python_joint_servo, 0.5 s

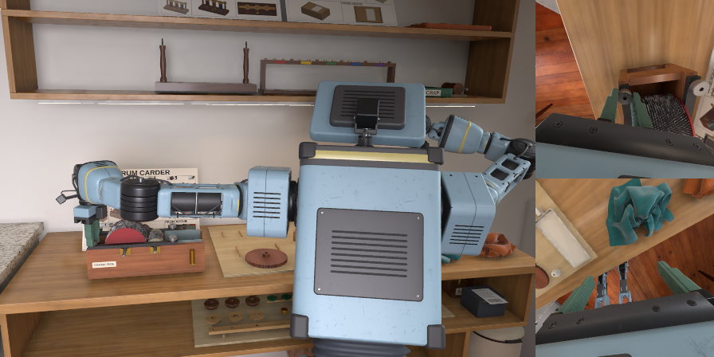R joints 138 49 -85 120 -64 102 -106, 381 -205 279, 0 0 -100, 0 -100 0, 110. L joints 106 118 -83 74 93 -90 -137, 127 795 128, 0 1 -100, 100 -5 0, 22. Torso joints 433. Base. Camera -1116 146 654, 97 9 -24, 10 -99 2
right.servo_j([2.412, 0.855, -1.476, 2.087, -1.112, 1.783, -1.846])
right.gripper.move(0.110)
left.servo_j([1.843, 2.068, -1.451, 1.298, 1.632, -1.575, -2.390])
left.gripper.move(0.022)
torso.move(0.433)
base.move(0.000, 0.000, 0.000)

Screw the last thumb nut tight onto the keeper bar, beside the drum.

right.servo_j([2.412, 0.854, -1.477, 2.086, -1.112, 1.783, -1.845])
left.servo_j([1.836, 2.066, -1.450, 1.292, 1.634, -1.572, -2.660])
left.gripper.move(0.013)
